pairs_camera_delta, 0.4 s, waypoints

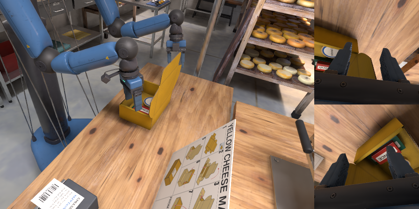R -95 -11 782, 2 77 64, -53 -53 66, 74. L 98 -204 1011, 4 90 43, 99 2 -12, 56. Base. Camera 643, 13 -76 -63

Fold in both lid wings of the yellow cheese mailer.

R: position x=+12 y=+19 z=-62 rotation rx=+1.5 ry=-13.4 rz=-15.1 grip=-6 | L: position x=+14 y=-2 z=-2 rotation rx=+1.0 ry=+9.4 rz=+7.6 | base forward=+0 left=+0 turn_left=+0.0
